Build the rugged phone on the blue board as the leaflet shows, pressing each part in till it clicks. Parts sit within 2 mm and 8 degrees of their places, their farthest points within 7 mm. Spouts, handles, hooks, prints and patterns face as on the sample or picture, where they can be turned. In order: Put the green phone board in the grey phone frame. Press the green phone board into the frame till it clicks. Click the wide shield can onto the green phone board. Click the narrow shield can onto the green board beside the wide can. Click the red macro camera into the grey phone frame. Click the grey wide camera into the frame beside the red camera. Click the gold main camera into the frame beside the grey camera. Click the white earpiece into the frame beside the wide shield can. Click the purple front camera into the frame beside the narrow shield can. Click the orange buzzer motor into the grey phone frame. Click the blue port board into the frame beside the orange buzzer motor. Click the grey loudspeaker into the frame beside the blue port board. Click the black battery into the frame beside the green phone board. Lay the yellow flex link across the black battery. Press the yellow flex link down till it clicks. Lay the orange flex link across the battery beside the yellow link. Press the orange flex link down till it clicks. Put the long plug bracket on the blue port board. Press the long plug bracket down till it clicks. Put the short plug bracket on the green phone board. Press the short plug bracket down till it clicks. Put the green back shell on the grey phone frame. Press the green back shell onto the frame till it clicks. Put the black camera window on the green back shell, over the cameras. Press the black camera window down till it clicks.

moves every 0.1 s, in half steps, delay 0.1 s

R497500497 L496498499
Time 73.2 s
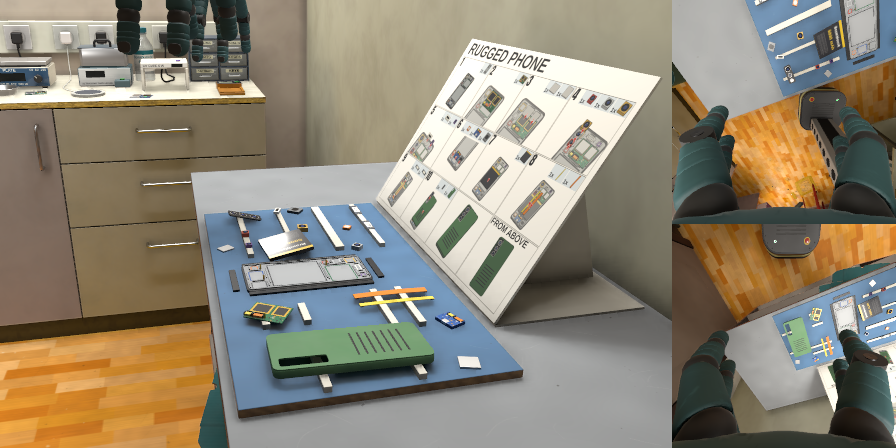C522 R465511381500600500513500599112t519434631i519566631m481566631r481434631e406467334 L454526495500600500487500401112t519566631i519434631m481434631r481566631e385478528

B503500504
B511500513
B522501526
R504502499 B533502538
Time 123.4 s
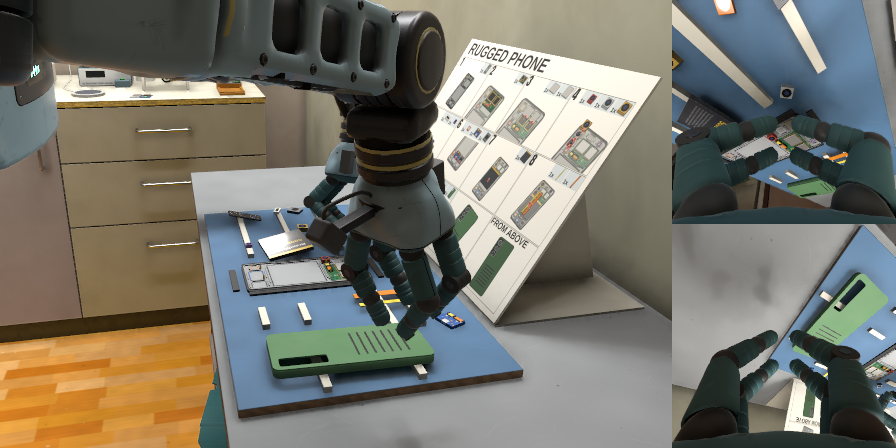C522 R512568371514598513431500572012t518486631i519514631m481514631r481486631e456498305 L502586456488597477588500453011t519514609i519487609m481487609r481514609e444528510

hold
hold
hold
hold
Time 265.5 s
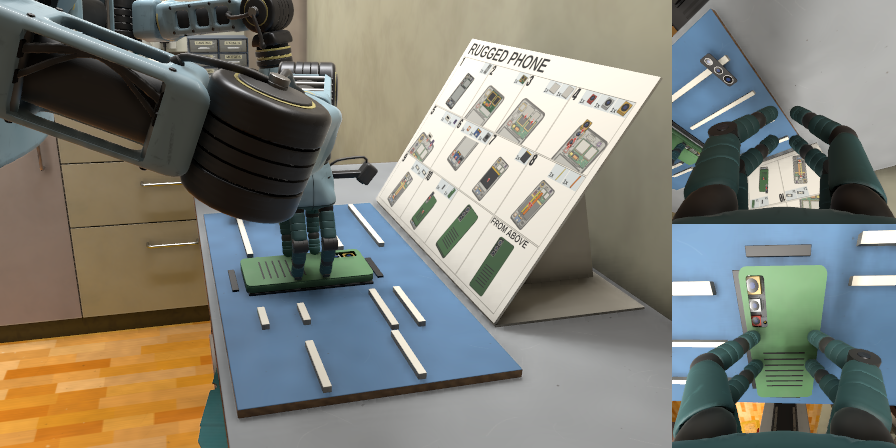C522 R488587439500600503525502403048t519468631i519532631m481532631r481467631e481530362 L476568513514599496528500596012t519514631i519486631m481486631r481514631e399521542

R498496499m500502501
R498482499t500493501
R498478499t500495500m500501500
R497480497t500502500i500501500r500502500
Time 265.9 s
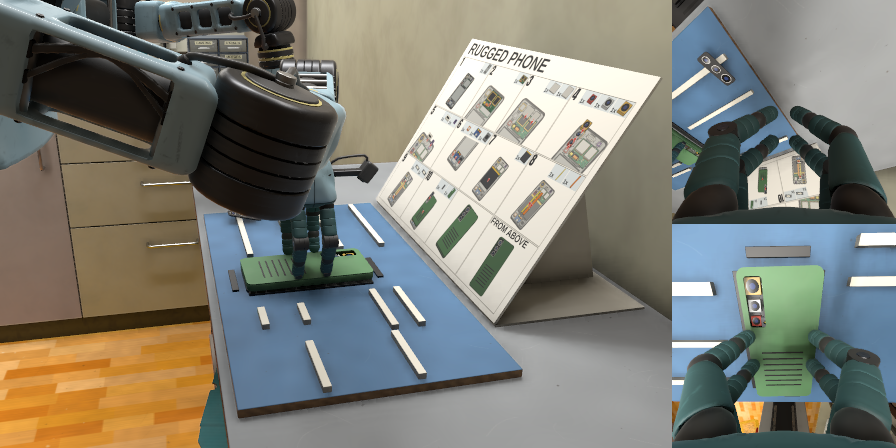C522 R488586439500600500525501403056t519461632i519533632m481534632r481463632e482529362 L477568513513599496528501596012t519514631i519486631m481486631r481514631e398521542

Rt500505499i500500499r500504499
Rt500505499m500499499
R499498497
hold
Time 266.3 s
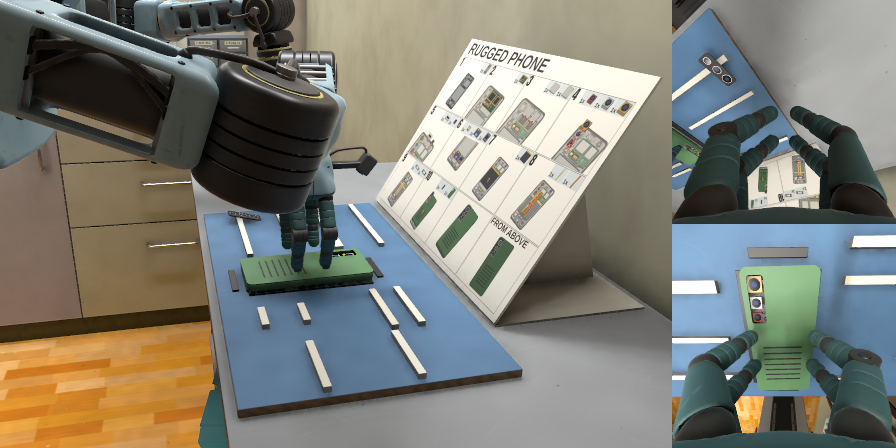C522 R488584439500600500525500403051t519466631i519533631m481533631r481466631e482528362 L477568513513599496528501596012t519514631i519486631m481486631r481514631e398521543

Rt500501500r500501500
L499500497
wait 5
R499500496
hold
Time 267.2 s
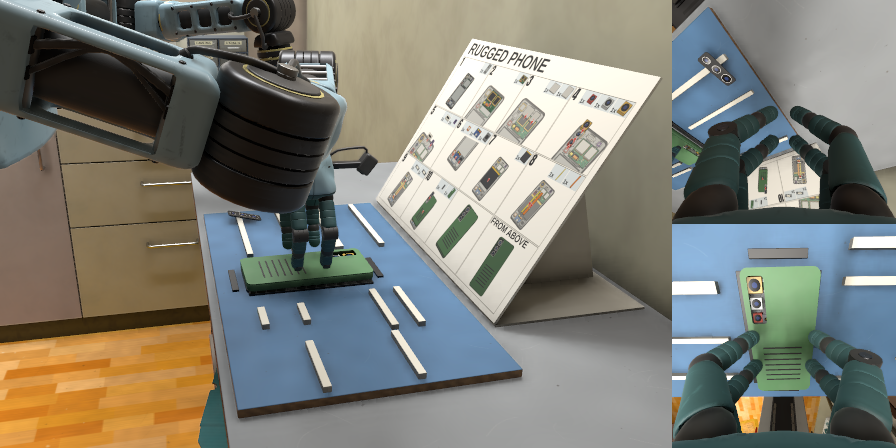C522 R488584439500600500525500403050t519467631i519533631m481533631r481467631e482528362 L477568513513599496528501596012t519514631i519486631m481486631r481514631e398521543

hold
R499500497
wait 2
R499498497t500488500i500512500m500512500r500488500
R499496497t500481500i500519500m500519500r500481500
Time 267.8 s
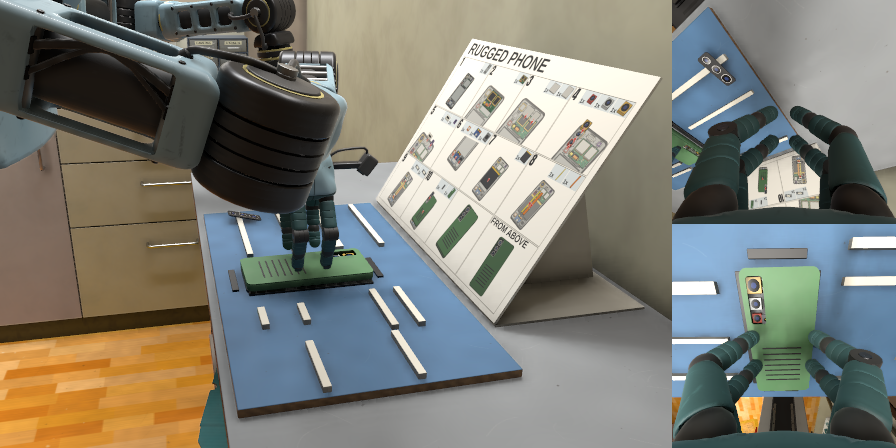C522 R488584439500600500525500403051t519467631i519534631m481533631r481467631e482528362 L477568513513599496528501596012t519514631i519486631m481486631r481514631e398521543

R499494497
Ri500510500
R499494497
Rm500502500
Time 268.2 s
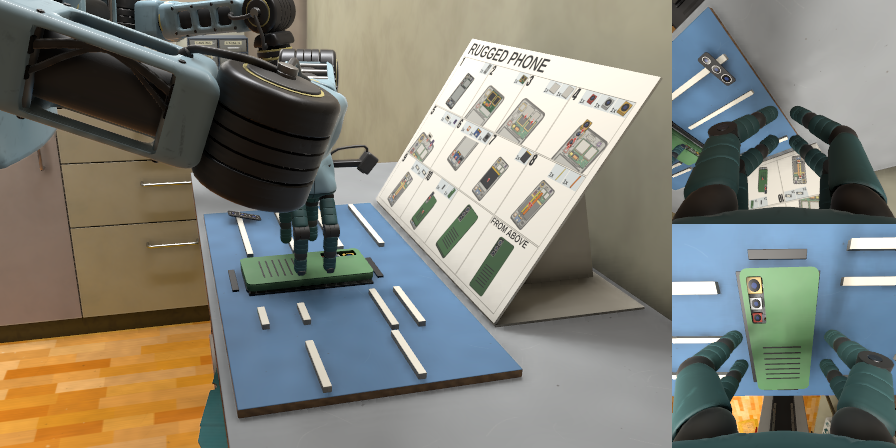C522 R488583439500600500525500403087t519448631i519551631m481551631r481449631e482528362 L477568513513599496528501596012t519514631i519486631m481486631r481514631e398521543

hold
hold
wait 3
R496510501
R495520503500498500500
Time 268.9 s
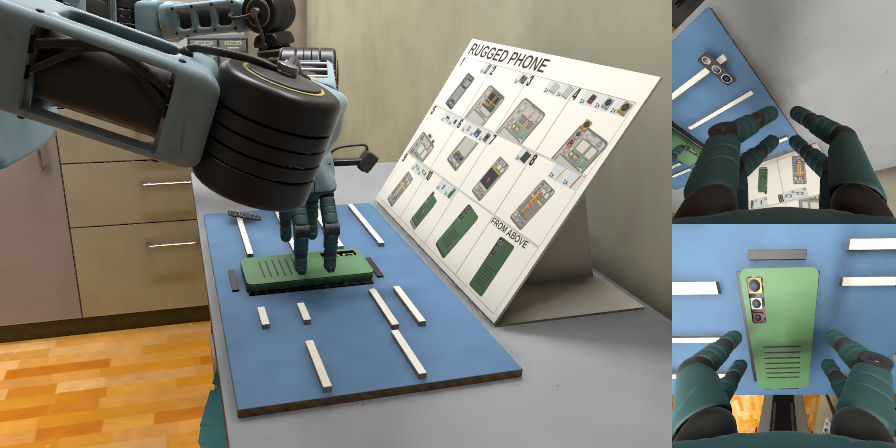C522 R488583439500600500525500403087t519448631i519552631m481552631r481448631e482528362 L477568513513599496528501596012t519514631i519486631m481486631r481514631e398521543

R495528503
R497530501
R498528499
R498522499
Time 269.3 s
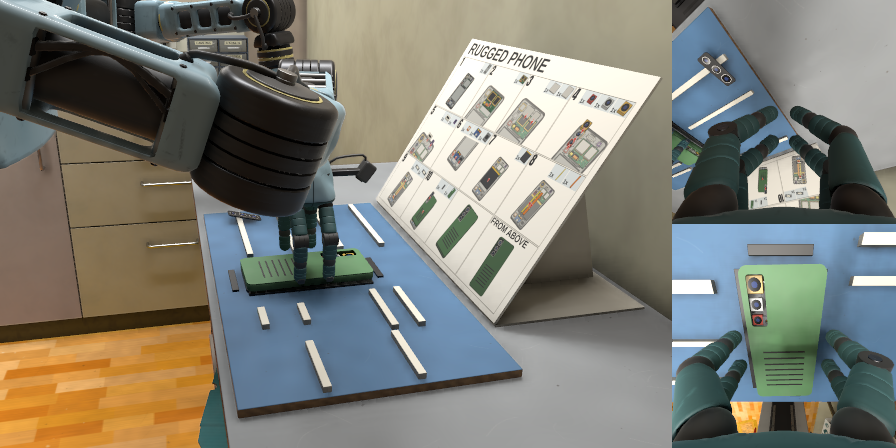C522 R488587439500600499525500403087t519448631i519552631m481552631r481448631e482529363 L477568513513599496528501596012t519514631i519486631m481486631r481514631e398521543

R499514497
R499508497
R499504497
hold
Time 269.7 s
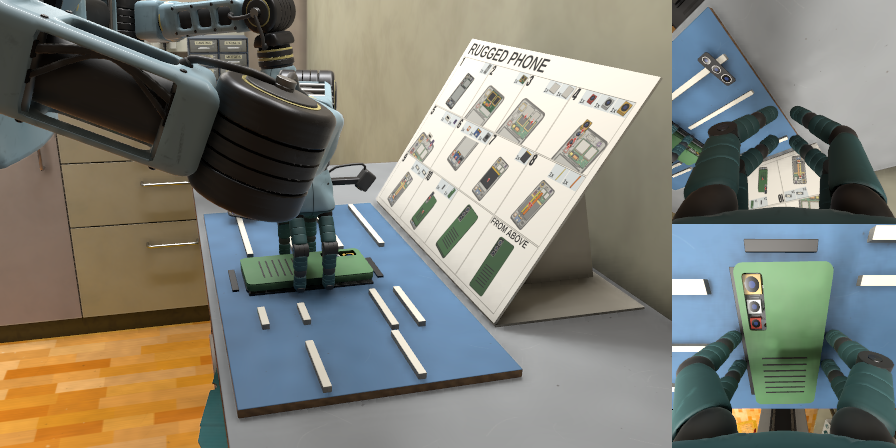C522 R487590439500600500526500403087t519448631i519552631m481552631r481448631e481530363 L477568513513599496528501596012t519514631i519486631m481486631r481514631e398521543

hold
Rt500511500i500489500m500489500r500511500
Rt500503501i500495501m500494501r500505501
Rt500503500i500497500m500496500r500503500
Rt500501500i500499500m500498500r500501500
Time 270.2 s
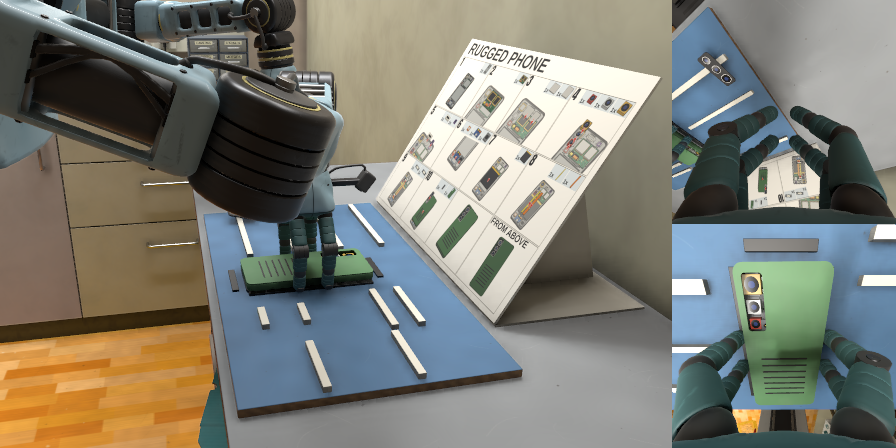C522 R488590439500600500526500403077t519453631i519547631m481547631r481453632e481530363 L477568513513599496528501596012t519514631i519486631m481486631r481514631e398521543

Rt500505500i500494500m500493500r500506500
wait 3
R499488497
R499476497
R499462497
R499458497
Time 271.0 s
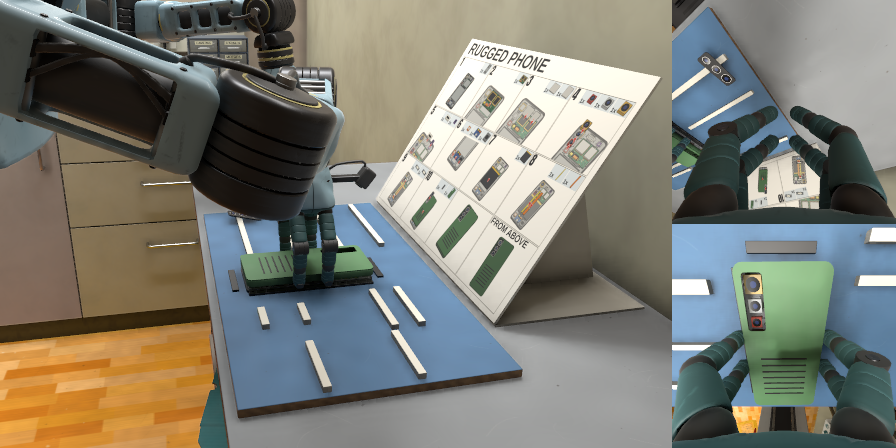C522 R488587439500600500526500403076t519454631i519546631m481546631r481454631e482529363 L477568513513599496528501596012t519514631i519486631m481486631r481514631e398521543

R497466495
R497482495
R500500494
R500512494
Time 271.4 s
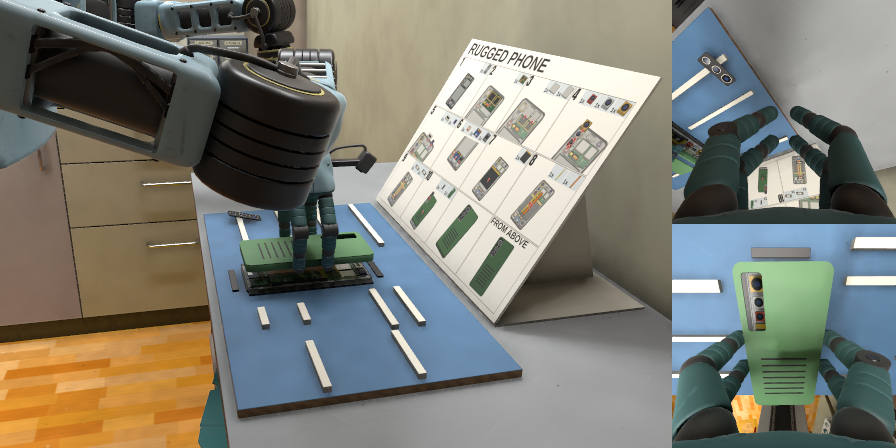C522 R487583439500600500526500403076t519454631i519546631m481546631r481454631e482528363 L477568513513599496528501596012t519514631i519486631m481486631r481514631e398521543

R500518494
R499518496
hold
hold
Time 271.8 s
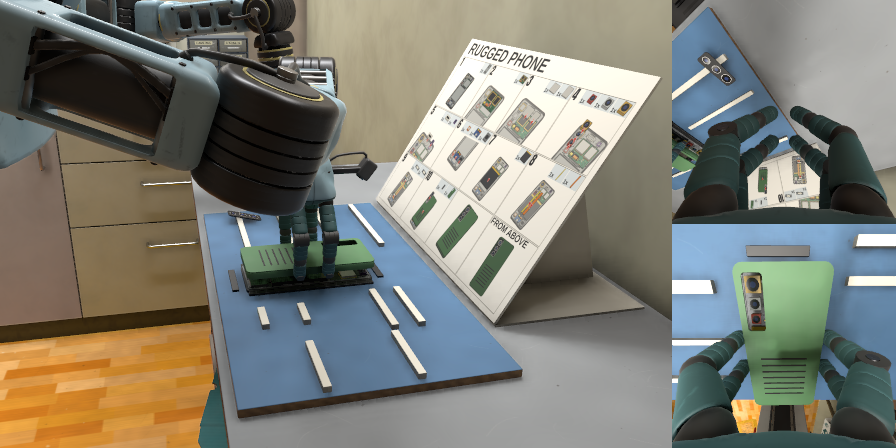C522 R488586439500600500526500403076t519454631i519546631m481546631r481454631e482529362 L477568513513599496528501596012t519514631i519486631m481486631r481514631e398521543

R497502497
hold
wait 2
R499504497
R501508498502502501500
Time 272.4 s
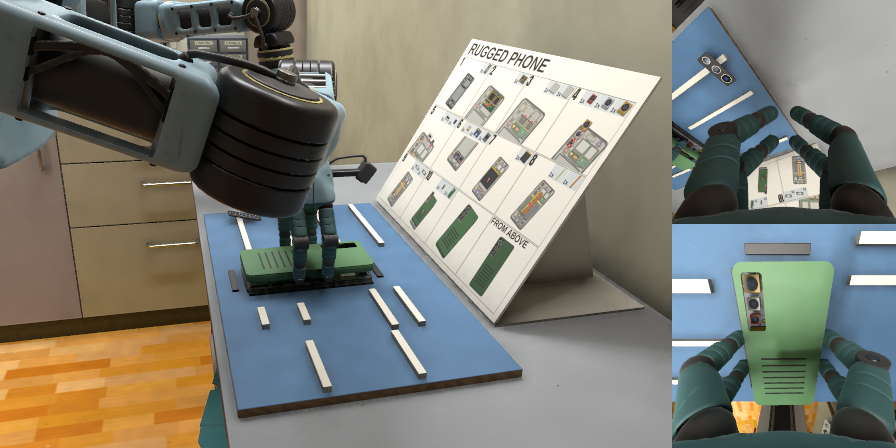C522 R488587439500600500526500403076t519454631i519546631m481546631r481454631e482529362 L477568513513599496528501596012t519514631i519486631m481486631r481514631e398521543

R501512498
R499514497
R499512497
R499510497
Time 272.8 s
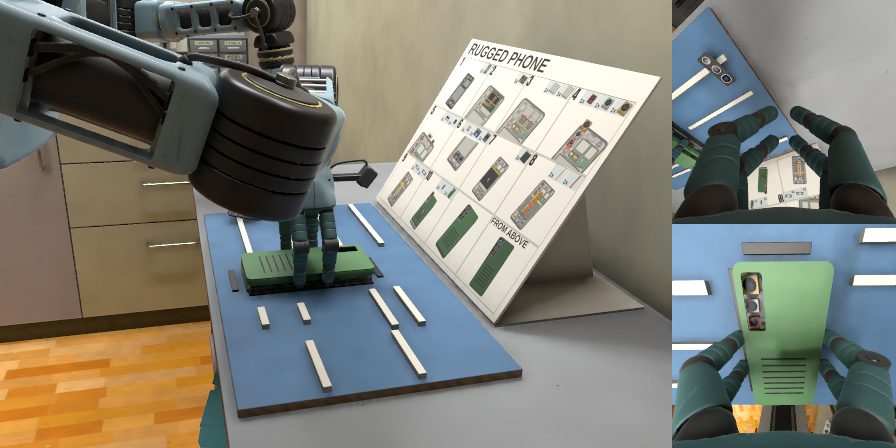C522 R488588439500600500525500403076t519454631i519546631m481546631r481454631e481530362 L477568513513599496528501596012t519514631i519486631m481486631r481514631e398521543

hold
Rt500503500i500496500m500495500r500504500
Rt500501500i500499500m500498500r500501500
Rt500499500i500501500m500501500r500499500
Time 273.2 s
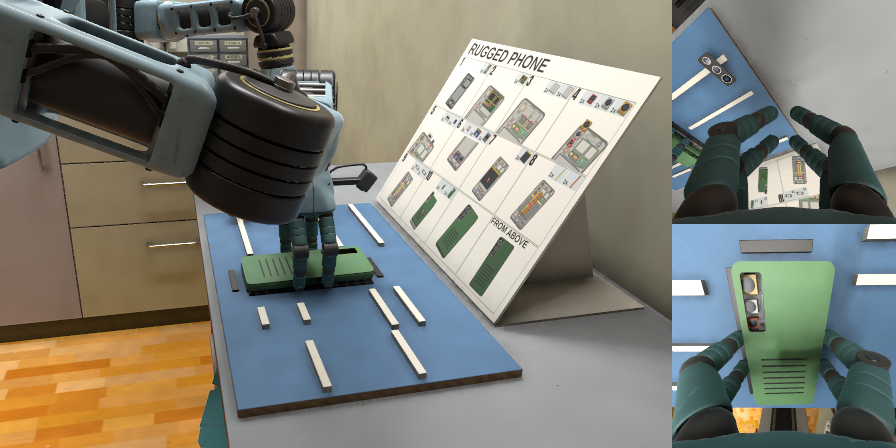C522 R488589439500600501525501403076t519454631i519546631m481546631r481454631e481530362 L477568513513599496528501596012t519514631i519486631m481486631r481514631e398521543

R499502497498500499500t500497500i500503500m500503500r500497500
Rt500496500i500503500m500503500r500496500
Ri500503500m500503500
Rm500503500r500498500
